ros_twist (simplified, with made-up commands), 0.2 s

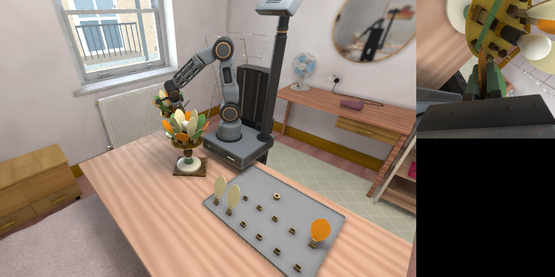R 184 -323 1054, -40 -41 -82, -25 -81 53, 8. Base. Camera 859 657 1573, -58 -61 -54, -72 70 -1

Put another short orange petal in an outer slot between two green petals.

twist: {linear: {x: 0.000, y: 0.000, z: 0.000}, angular: {x: 0.00, y: 0.00, z: 0.00}}
gripper: {position: 0.022}
cmd_vel: {linear: {x: 0.000, y: 0.000}, angular: {z: 0.00}}
